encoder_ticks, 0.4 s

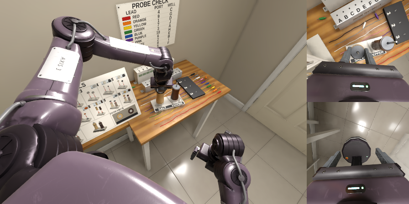R joints -2 1 -29 117 0 -114 29, 371 -56 90, 0 0 -100, 0 -100 0, 110. L joints 105 42 -125 90 -60 -15 -13, 608 313 147, 39 24 -89, 52 -85 0, 40. Torso joints 791. Base. Head 33 49. Camera 120 44 678, 54 36 -76, 55 -84 0
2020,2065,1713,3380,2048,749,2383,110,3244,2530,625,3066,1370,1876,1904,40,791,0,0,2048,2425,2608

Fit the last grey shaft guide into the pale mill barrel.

2020,2065,1713,3380,2048,749,2383,110,3243,2530,625,3065,1372,1876,1903,53,791,0,0,2048,2425,2608
